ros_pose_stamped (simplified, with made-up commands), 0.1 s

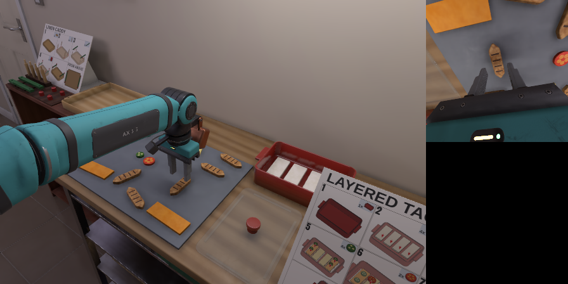R 498 205 66, 0 0 -100, -36 93 0, 44. Camera 208 -360 620, 48 67 -57, 82 -56 3
pose: {position: {x: 0.4985, y: 0.2052, z: 0.0656}, orientation: {x: -0.184, y: 0.983, z: -0.001, w: 0.000}}
gripper: {position: 0.0441}

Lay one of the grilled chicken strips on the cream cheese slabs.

pose: {position: {x: 0.4984, y: 0.2052, z: 0.0485}, orientation: {x: -0.185, y: 0.983, z: 0.000, w: 0.000}}
